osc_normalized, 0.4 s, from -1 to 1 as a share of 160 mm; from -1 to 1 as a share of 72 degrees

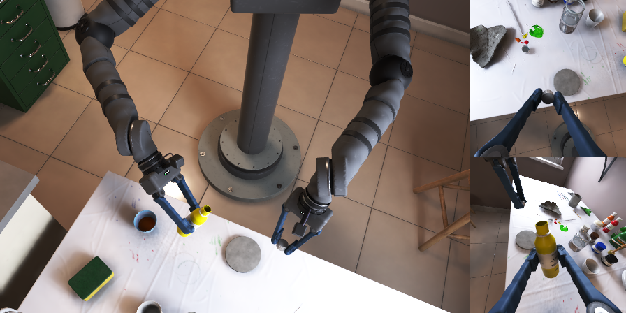R 672 -275 892, 66 53 -53, 75 -51 43, 36. L 729 -50 872, 29 -28 -92, -69 -72 1, 25. Camera 1005 -249 1837, -48 8 -88, 6 100 6

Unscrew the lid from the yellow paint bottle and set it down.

[-0.071, -0.475, -0.096, -0.121, -0.035, -0.010, 0.58, 0.048, 0.085, -0.434, 0.000, 0.000, 0.000, 1.00]
